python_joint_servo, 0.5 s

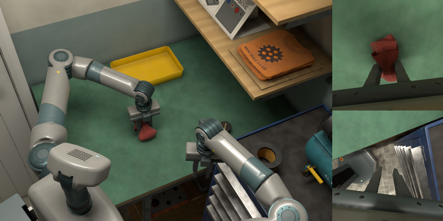R joints 110 29 -90 117 -71 90 43, 483 -79 192, 1 0 -100, 72 -70 0, 34. L joints 96 56 -103 118 89 -82 131, 524 298 18, 0 0 -100, 94 -35 0, 33. Torso joints 571. Base. Camera -115 -509 1449, 43 45 -78, 75 -66 3
right.servo_j([1.919, 0.499, -1.575, 2.046, -1.234, 1.573, 0.748])
right.gripper.move(0.034)
left.servo_j([1.680, 0.973, -1.793, 2.065, 1.561, -1.428, 2.294])
left.gripper.move(0.033)
torso.move(0.571)
base.move(0.000, 0.000, 0.000)

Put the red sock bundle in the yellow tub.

left.servo_j([1.766, 0.998, -1.735, 2.024, 1.664, -1.527, 2.229])
left.gripper.move(0.032)
